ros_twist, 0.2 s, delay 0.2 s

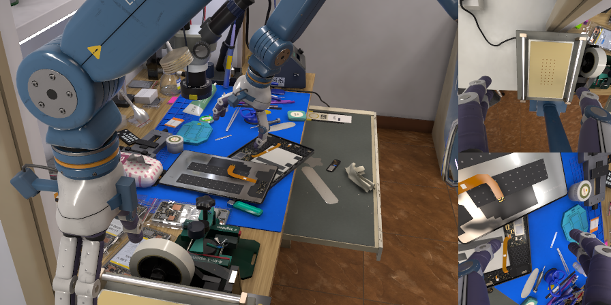R 542 -448 840, 32 -15 -94, 85 -40 35, 106, tips 0 -62 146, 12 61 147, -12 61 147. L 546 225 1013, 0 0 -100, 0 -100 0, 126, tips 0 75 145, 12 -74 147, -12 -74 147. Camera 329 581 1413, 19 -83 -52, -97 -22 0

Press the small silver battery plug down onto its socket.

right_twist: {linear: {x: 0.005, y: -0.002, z: -0.040}, angular: {x: 0.00, y: 0.00, z: 0.00}}
right_gripper: {position: 0.102}
right_thumb: {thumb_x: 0.000, thumb_y: 0.021, thumb_z: 0.002}
right_index: {index_x: 0.000, index_y: -0.003, index_z: -0.001}
right_middle: {middle_x: 0.000, middle_y: -0.003, middle_z: -0.001}
left_twist: {linear: {x: 0.000, y: 0.000, z: 0.000}, angular: {x: 0.00, y: 0.00, z: 0.00}}
left_gripper: {position: 0.126}
left_thumb: {thumb_x: 0.000, thumb_y: 0.000, thumb_z: 0.000}
left_index: {index_x: 0.000, index_y: 0.000, index_z: 0.000}
left_middle: {middle_x: 0.000, middle_y: 0.000, middle_z: 0.000}
